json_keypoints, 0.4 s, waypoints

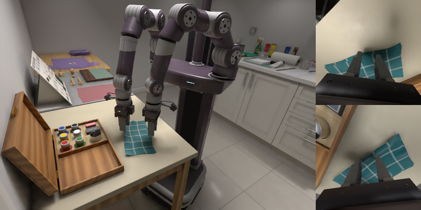R 439 -106 50, -1 0 -100, -92 -39 1, 37. L 383 19 51, 0 1 -100, 93 38 0, 35. Base. Camera 909 404 532, -73 -50 -47, -59 80 6
{"right": {"points": [439.4, -106.0, 170.0, 465.0, -95.2, 49.8, 412.2, -117.3, 50.2]}, "left": {"points": [382.6, 18.2, 170.5, 407.9, 29.6, 50.6, 357.4, 9.0, 50.4]}, "base": [0.0, 0.0, 0.000]}

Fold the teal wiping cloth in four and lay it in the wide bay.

{"right": {"points": [439.2, -81.8, 163.9, 463.4, -63.8, 43.8, 414.7, -101.0, 44.1]}, "left": {"points": [363.3, 11.0, 164.9, 386.1, 30.3, 44.9, 338.7, -5.8, 44.9]}}
